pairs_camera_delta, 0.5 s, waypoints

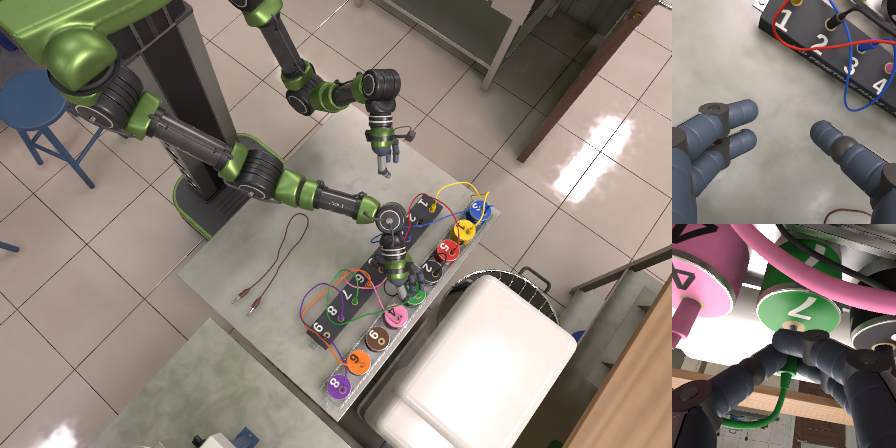R 211 181 1282, 47 63 62, 40 -77 49, 0, tips 0 -7 143, 12 1 143, -12 14 147. L 146 -160 1316, 25 55 80, -27 83 -49, 36, tips 0 27 145, 12 -26 147, -12 -26 147. Base. Camera 1369, 1 -33 -94

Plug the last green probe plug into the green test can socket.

R: position x=+5 y=-2 z=-16 rotation rx=+3.1 ry=-6.4 rz=-5.2 grip=+15 thumb thumb_x=+0 thumb_y=-10 thumb_z=+3 index index_x=+0 index_y=+14 index_z=+4 middle middle_x=+0 middle_y=+1 middle_z=-1 | L: position x=+0 y=+0 z=+0 grip=+1 index index_x=+0 index_y=-1 index_z=-1 middle middle_x=+0 middle_y=+0 middle_z=+0 | base forward=+0 left=+0 turn_left=+0.0
